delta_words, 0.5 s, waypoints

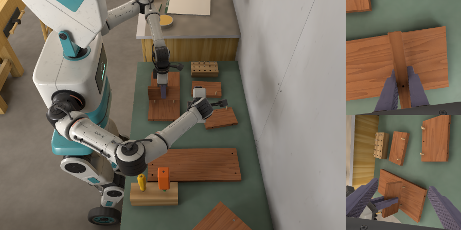R 93 953 827, 0 70 72, 1 72 -70, 104. L -56 1101 1011, 0 100 0, -1 0 -100, 18. Base. Camera 1180, -1 78 62, 100 1 0

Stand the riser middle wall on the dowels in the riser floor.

R right 0 tipaway 0 L left 1 down 17 near 1 tipaway 0 close 17
